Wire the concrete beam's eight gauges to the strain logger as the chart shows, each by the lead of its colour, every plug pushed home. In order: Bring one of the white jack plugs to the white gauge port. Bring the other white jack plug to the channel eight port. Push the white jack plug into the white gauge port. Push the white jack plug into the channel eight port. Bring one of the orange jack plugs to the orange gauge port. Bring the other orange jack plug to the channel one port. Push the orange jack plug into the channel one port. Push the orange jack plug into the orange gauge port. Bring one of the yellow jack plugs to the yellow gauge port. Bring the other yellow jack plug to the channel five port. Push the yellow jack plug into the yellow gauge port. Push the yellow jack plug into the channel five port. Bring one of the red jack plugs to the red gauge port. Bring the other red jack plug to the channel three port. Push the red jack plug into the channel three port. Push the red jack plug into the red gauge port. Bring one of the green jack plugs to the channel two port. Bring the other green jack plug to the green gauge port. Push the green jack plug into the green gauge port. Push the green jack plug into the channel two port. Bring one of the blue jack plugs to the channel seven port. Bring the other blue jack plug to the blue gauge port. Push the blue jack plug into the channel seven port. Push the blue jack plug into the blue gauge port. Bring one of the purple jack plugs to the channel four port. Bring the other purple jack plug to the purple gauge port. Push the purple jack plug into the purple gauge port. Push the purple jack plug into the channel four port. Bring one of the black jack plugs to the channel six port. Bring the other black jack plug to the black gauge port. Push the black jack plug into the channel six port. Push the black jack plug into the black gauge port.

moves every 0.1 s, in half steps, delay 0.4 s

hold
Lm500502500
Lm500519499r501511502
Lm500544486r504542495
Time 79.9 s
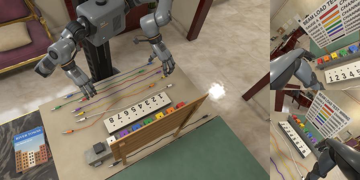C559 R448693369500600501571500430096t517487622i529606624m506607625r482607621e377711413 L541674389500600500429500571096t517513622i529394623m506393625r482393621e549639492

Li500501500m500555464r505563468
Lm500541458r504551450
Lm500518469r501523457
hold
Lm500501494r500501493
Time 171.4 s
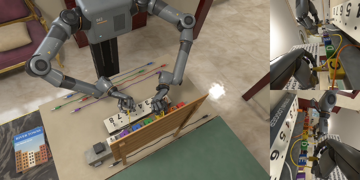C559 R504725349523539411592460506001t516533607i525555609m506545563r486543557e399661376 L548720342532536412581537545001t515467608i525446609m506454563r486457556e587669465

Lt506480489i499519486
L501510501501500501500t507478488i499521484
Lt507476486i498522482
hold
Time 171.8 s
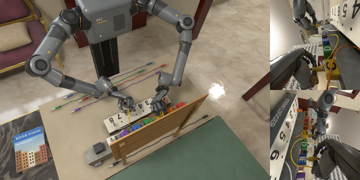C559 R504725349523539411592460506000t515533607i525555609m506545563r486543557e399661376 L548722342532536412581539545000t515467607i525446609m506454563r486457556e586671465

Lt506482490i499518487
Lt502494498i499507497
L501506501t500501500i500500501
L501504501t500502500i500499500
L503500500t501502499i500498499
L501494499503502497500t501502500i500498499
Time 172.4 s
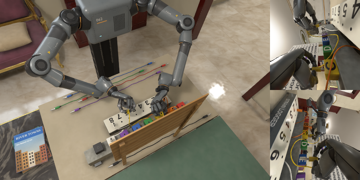C559 R504725349523539411592460506000t515533607i525555609m506545563r486543557e399661376 L548722342531536412580540545000t514466607i525446609m506454563r486457556e586671465

L501484499507504495500t502505500i501493499m500501502r500501502
L500476497509506492500t503505501i501492500m500502506r500502505
L501474496511508491500t503496501i500503500m500502511r500503510
L503482497508506494500t502496500i500505500
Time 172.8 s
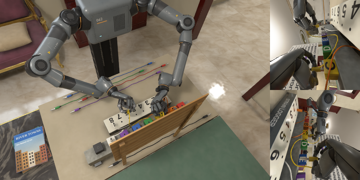C559 R504725349523540411592460506000t515533607i525555609m506545563r486543557e399661376 L548722342531537412581538545004t514469607i525443609m506454563r486457556e586670465

L501490499t501496500
R501500501 L500498500503502500500t500496500i499505500m500499502
Lt500497500i500505500
Lt500497500i500505500
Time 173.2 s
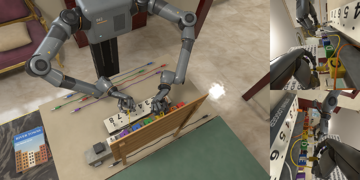C559 R504725349523539411592460506000t515533607i525555609m506545563r486543557e399661376 L549717341529540413585531543006t517471608i525440609m506457572r487460564e587665464

Lt500496500i500504500
L500504500t500496500i500500499
L500508500t501498498i500503498m500500499
L500516500t501495497i500506497m500500497r500500498
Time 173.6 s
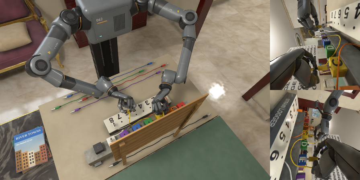C559 R504725349523539411592460506000t515533607i525555609m506545563r486543557e399661376 L549717342529542414585530543000t517466608i524447609m506456575r487460567e587662464

L500522500t501494497i499508496r500500497
L501526501m500500497
L503530503m500500497r500500497
L503534503m500500497r500500497
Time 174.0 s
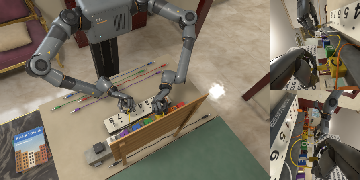C559 R504725349523539411592460506000t515533607i525555609m506545563r486543557e399661376 L549718341528542414585530543000t517464607i524447609m506456574r487460566e587662463

L503536503m500500497r500500497
hold
Lm500500497r500500497
hold
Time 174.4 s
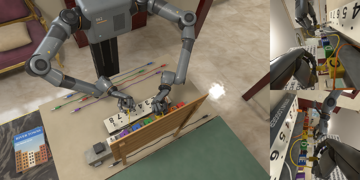C559 R504725349523539411592460506000t515533607i525555609m506545563r486543557e399661376 L548720341528541413585531542000t515463607i524448609m506456570r487460562e586664462

Lm500500497r500499498
Lt503493497i499509495
R504500498 L501514501t505485493i499515490r500498500
R506498500 L501512501t506478487i498522483r500499500
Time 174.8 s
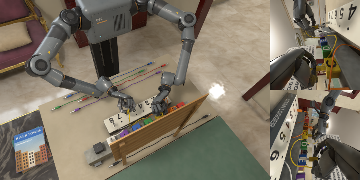C559 R504725349523539411592460506000t515533607i525555609m506545563r486543557e399661376 L549721341528541413585531543000t515463607i524448609m506456566r487460559e586664462

R510496504 L501508501i498522482m500499499r500499499
R515496508 L500504503i498521483
R519496509 L502500504t505486492i499514489m500500502r500500501
R520496510 L502496504t503500499i500498497m500500506r500501505
R519500512 L499494507t502511501i501486500m500502508r500501505
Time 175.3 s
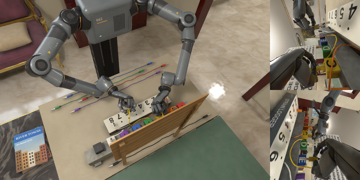C559 R505724350523539411592460506000t515533607i525555609m506545563r486543557e400661376 L549721341528542414585531543000t515462606i524448609m506456565r487458558e586664462

R521502513 L498490511t502512501i502485500m500501508r500501506
R521504513 L493488523t501512502i501487501r500501505e509492516
R521508513t503512495i499490494e524510494 L494484534t500505501i500495501r500501504
R520512510e525512496 L493482550501502499500t500501500i500500501
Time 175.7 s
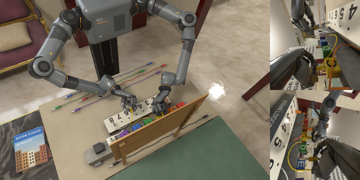C559 R510724352523540411592460506000t515533607i525555609m506545563r486543557e403663375 L549721342528542414585530543000t517465606i525444608m506456570r487459561e587664463

R519512509e521512497 L495480565501504499500t500499500i500501500
R513516509e520514499 L499480579500504497500
R510518509 L502484585500506497500
R509518505 L505492579501506499500
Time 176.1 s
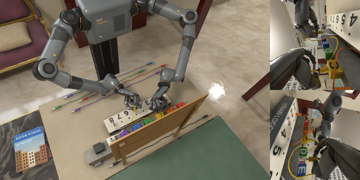C559 R514726354523539411592460506000t515534607i525555609m506545563r486543557e408666374 L547718349528542414586529543014t517475608i526432609m506457575r487460567e590661470

R506516502 L507498565501504499500
R504512501 L506504545
R501508499 L505506528500502500500
R500504500 L502506513500502500500
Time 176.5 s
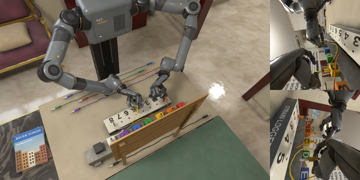C559 R517729356523539411592460506000t515534607i525555609m506545563r486543557e411669374 L548714367526542413588528539013t517474608i526433609m506457575r487460567e594655484

hold
hold
hold
R499504501
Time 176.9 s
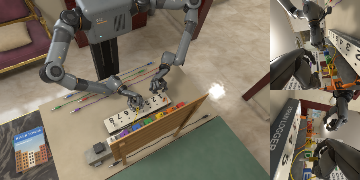C559 R517731356523539411592460506000t515534607i525555609m506545563r486543557e412670374 L549715374525542413588527538013t517474608i526433609m506457575r487460567e594653489

R499508501500500497500
R497514500498500496500 L499500501
R496518502498500496500
R496516502497500497500
R499510501497500497500
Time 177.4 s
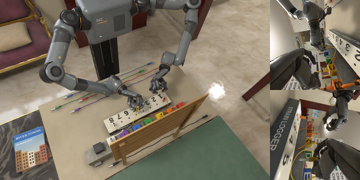C559 R517731356523539411592460506000t515534607i525555609m506545563r486543557e412671374 L548715374525542413588527538013t517474608i526433609m506457575r487460567e594653489

R500506500
hold
hold
hold
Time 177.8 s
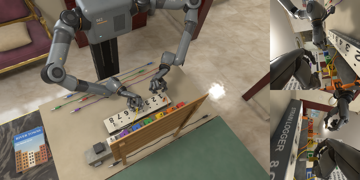C559 R517735356524537410590457507000t515534607i525555609m506545563r486543557e413674375 L548715374525542413588527538013t517474608i526433609m506457575r487460567e594653489

R500500500
R500502500
R500506500
R500510500
R500514500
R499516499
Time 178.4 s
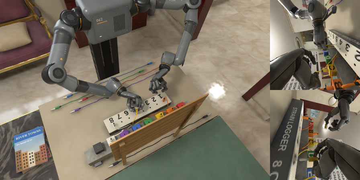C559 R517736356524537410590457507000t515534607i525555609m506545563r486543557e413674375 L548715374525542413588527538013t517474608i526433609m506457575r487460567e594653489

R499518499
R500518500e510506501
R500518500
R500518500t505514493i499488492
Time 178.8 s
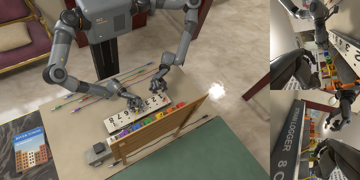C559 R517738356524537410590457507000t515534607i525555609m506545563r486543557e414676376 L548715374525542413588527538013t517474608i526433609m506457575r487460567e594653489

R499520499t506516492i499485491
R499514499t506518490i499483489
Rt507520489i499481487
Rt507522487i498480485 L501500499
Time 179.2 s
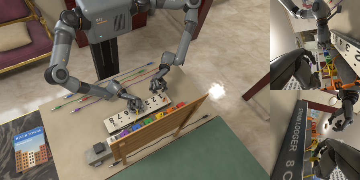C559 R517741356524536410590457507000t514534607i525555609m506545563r486543557e415677376 L548715374525542413588527538013t517474608i526433609m506457575r487460567e594653489

Rt507523487i498479484
hold
Rt506517491i498483489
Rt502506498i499493497
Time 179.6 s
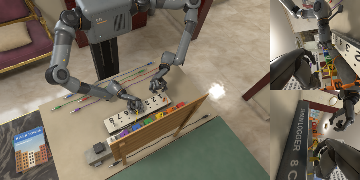C559 R517742356524536410590456507000t513535607i525555609m506545563r486543557e415678376 L548715374525542413588527538013t517474608i526433609m506457575r487460567e594653489

Rt500499500i500499500
Rt500498500i500501500
Rt501498500i500502500
Rt501498499i500502499
Rt502495500i501506499m500499502r500499501
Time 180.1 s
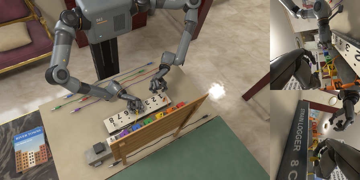C559 R517743356524536410590456507000t513535607i525556609m506545563r486543557e415679376 L548715374525542413588527538013t517474608i526433609m506457575r487460567e594653489

R500498500t504494501i501507499m500499506r500499505
Rt503497501i500504500m500498507r500499505
Rt503500501m500499507r500499505
Rm500500506r500499505
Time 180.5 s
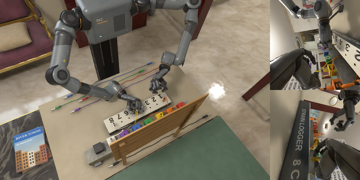C559 R517744356524537410590457507003t513532606i525558609m506545563r486543557e415679376 L548715374525542413588527538013t517474608i526433609m506457575r487460567e594653489

R500498500t501501500r500499504
R500496500m500500503r500499503
R500492500500500503500
R500488500500498506500m500500501
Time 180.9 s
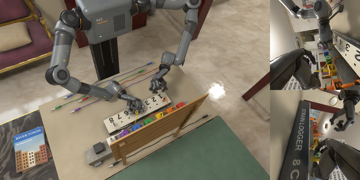C559 R517743356524537410590457507008t516529608i525564609m506543571r487542562e415679376 L548715374525542413588527538013t517474608i526433609m506457575r487460567e594653489

R500482500501494511500
R499478499502492515500t500502500i500498500
R500480500502492515500t500504500i499495500
R500484500502492513500
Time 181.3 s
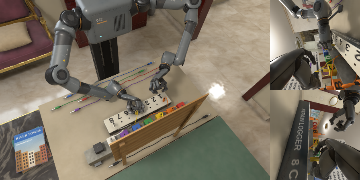C559 R517743356524537410590458507008t517529607i525563609m506543575r487540566e415678376 L549715374525542413588527538013t517474608i526433609m506457575r487460567e594653489

Rt500503500i499495500
Rt500502500i499495500
R500500500501500501500t500502500i499495500
Rt500503500i499495500e505490497
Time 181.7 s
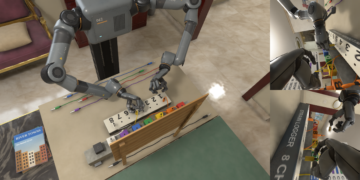C559 R517739356525540412594467511005t517531607i525561609m506544575r487540566e413672375 L548715374525542413588527538013t517474608i526433609m506457575r487460567e594653489

Rt500504500i499495500
R500502500t500504500i500500499
R500506500t501502499i500497499
R500510500t501504497i500495497m500500497r500500498
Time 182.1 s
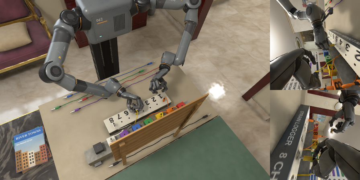C559 R517738356525542413595470513000t517534608i525554609m506544575r487540566e412669374 L548715374525542413588527538013t517474608i526433609m506457575r487460567e594653489

R500516500t501506497i499492496r500500497
R499526499m500500497
R497532497m500500497r500500497
R496536499m500500497r500500497
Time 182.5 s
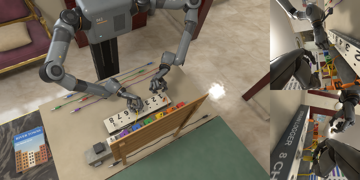C559 R517738356525542413595470513000t517537608i525554609m506544575r487540566e413669374 L548715374525542413588527538013t517474608i526433609m506457575r487460567e594653489

R497530497m500500497
R496526499m500500497r500500497
hold
Rm500500497r500501497
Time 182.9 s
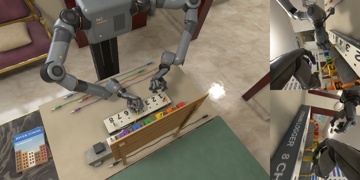C559 R517740356525541413594470513000t517537607i524553609m506544571r487540562e414671374 L548715374525542413588527538013t517474608i526433609m506457575r487460567e594653489

hold
Rm500500497
Rm500501498r500501499 L503502497501500499500
R497524497 L502500504503500497500
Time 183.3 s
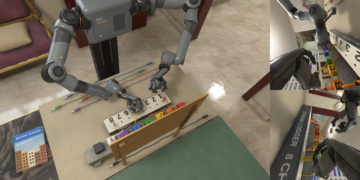C559 R517741356526541412594469513000t516537607i524553608m506544567r487540559e414672374 L548715374525542413588527538013t517474608i526433609m506457575r487460567e594653489

R496520499 L502498510505500497500
R497514500 L503498518511502494500
R499508499r500501500 L503498527516502491500
R499502499t501502499i500498499m500500502r500500502 L502498534519502488500
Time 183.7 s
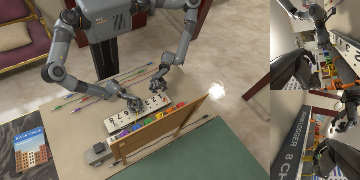C559 R517741356526541412594469513000t516537607i524553608m506544564r487542557e414672374 L548715374525542413589527538013t517474608i526433609m506457575r487460567e594653489

R497496500t501495500i501507500m500499507r500499505 L504498538522502487500
R496494504t500490500i501513500m500500508r500498509 L505500537522502487500
R496490510t500489501i501514500m500500506r500498507 L506502535523502486500
R497488521501496501500t500493501i501508501m500500505r500499505 L505504537525504487500
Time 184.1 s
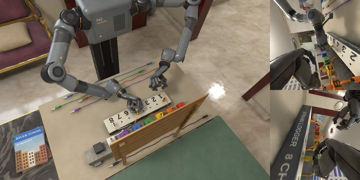C559 R517741356525542413594470513000t517537607i524552609m506545564r486543557e413671374 L549715380527548417590517539013t517474608i526433609m506457575r487460567e594648495

R499486531504492504500e496480496 L504506535523504489500
R500484540508488509500 L505506534525504490500
R501480541511482512500 L506506535525504490500
R500478543514478515500 L508506536525504490500
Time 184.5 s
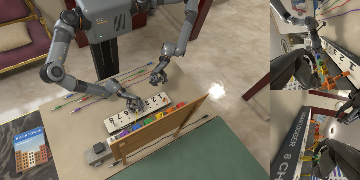C559 R516739357525542413595470513009t517528607i526564609m506544572r487540565e412671374 L550715388531558424592503539013t517474608i526433609m506457575r487460567e594644500

R497478540517474517500 L506508535525504490500
R494480537517472517500 L506508535526504491500
R488482535517472517500e476444503 L508508536525504493500
R482484532517474517500 L508510536525504493500
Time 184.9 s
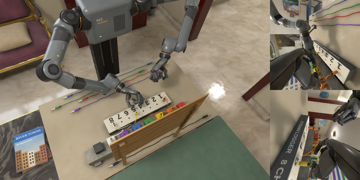C559 R516736365530548418595475520013t517526608i526567609m506544575r487540567e410665374 L551717396534568435593489536013t517474608i526433609m506457575r487460567e593641504

R478486531515474519500 L509510538525506493500
R471488530515472519500 L508510539527506494500
R466490526515470519500 L507512538527506494500
R463492523512472519500 L507512538525506496500
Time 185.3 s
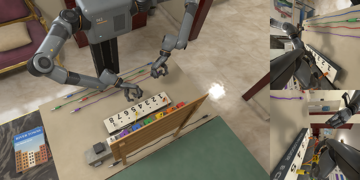C559 R515732374538562431592485537013t517526608i526567609m506544575r487540567e404654374 L553719404536577447593476529013t517474608i526433609m506457575r487460567e592638505

R461494519512472519500 L509512538527508497500
R460496518512472519500 L511514539527508497500
R456498517511472521500 L508516539525508498500
R453500514510472522500 L507516541525510498500
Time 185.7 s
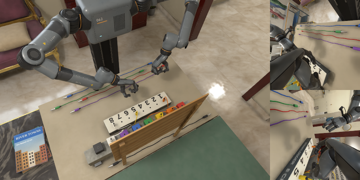C559 R509730381541574447584492554013t517526608i526567609m506544575r487540567e397646377 L555721413538584461592467519013t517474608i526433609m506457575r487460567e592638506

R453502511510472522500 L508516539525510498500
R453504511511472521500 L509518538525510498500
R451506510508472521500 L508518539524512500500
R448508510507472522500 L508518539523512501500
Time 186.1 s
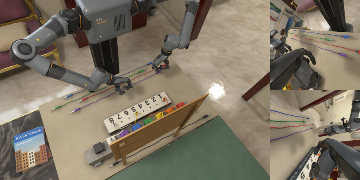C559 R498729387539585464569499572013t517526608i526567609m506544575r487540567e388642382 L557725424538590477592462505013t517474608i526433609m506457575r487460567e592638505

R448510510507472522500 L508520539524512500500e502502483
R448510507506472524500 L508520539524514500500
R447514506506472524500 L508520536523516501500
R447516506504472525500 L505524537521516503500
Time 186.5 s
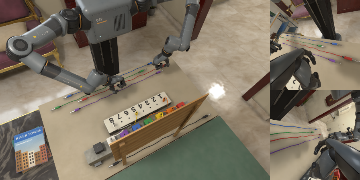C559 R487730390531592477552504586013t517526608i526567609m506544575r487540567e386640383 L558729433537593491592462490013t517474608i526433609m506457575r487460567e593639503

R447518506504474525500 L505524537521516503500
R445522505503476527500 L506526535520516502500
R445524505502474528500 L505528534519516503500
R445526502502474528500 L503528532519518503500
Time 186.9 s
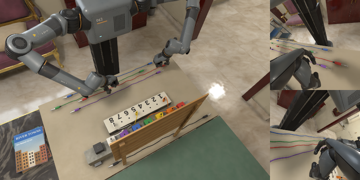C559 R476732392521597485534507594013t517526608i526567609m506544575r487540567e387639383 L560733441536593501591466475013t517474608i526433609m506457575r487460567e593640500

R445530502499478528500 L503530530519520503500
R445534502498478530500 L502534525519520503500
R445538499499480531500 L500536521516520503500
R446544498499482531500 L498536517516522503500
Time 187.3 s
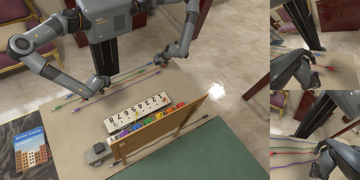C559 R462737393502600490510509599013t517526608i526567609m506544575r487540567e392638381 L561739450534593512587474458013t517474608i526433609m506457575r487460567e594644495

R448548499499482531500 L497536513516522503500
R453548499498486530500 L496534507513520503500
R460542497497488524500 L495530503509516502500
R470532498498492517500e521530492 L496520502507512501500
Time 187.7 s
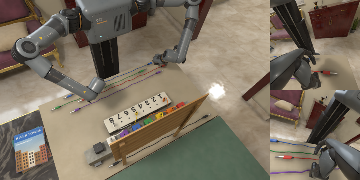C559 R449745393482598488492510599013t517526608i526567609m506544575r487540567e399640377 L562747455534592519579483441013t517474608i526433609m506457575r487460567e594650488

R482522500498496511500e507526495 L497512503504508501500e497504479
R490512499 L499506501e498500490
hold
hold
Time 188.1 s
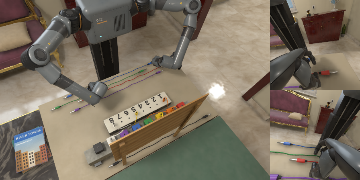C559 R439753392466593485481509598013t517526608i526567609m506544575r487540567e405645374 L561754457535591522571490431013t517474608i526433609m506457575r487460567e594655482

hold
R494504498 L506506502
R484510494500498500500 L513510506
R477516490 L522516509500502500500
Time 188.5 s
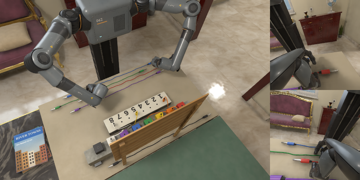C559 R436757392461591483478509597013t517526608i526567609m506544575r487540567e406648374 L560755457535591523569492428013t517474608i526433609m506457575r487460567e593656480

R477522487 L528522511
R482524490500498500500 L523524510500502500500
R487522494 L513524506
R494516498 L506518502
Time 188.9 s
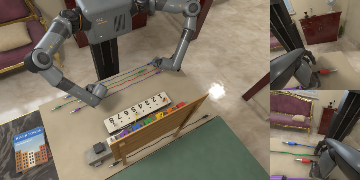C559 R434758391461591483477509597013t517526608i526567609m506544575r487540567e405649374 L563757458535591523569491428013t517474608i526433609m506457575r487460567e593656481

R499510499 L501510501
hold
hold
Rt500503499i500498501 Lt500498500i500503500
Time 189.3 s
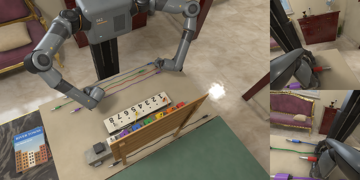C559 R431762389462591482477509597013t517526608i526567609m506544575r487540567e405651374 L567761459536591523568492427013t517474608i526433609m506457575r487460567e593658481

Rt500505500i500496501 L500502500t500496500i500505500
hold
Rt500503500i500501501 Lt499497500i499505500
Rt500502500 Lt499498500i499505500
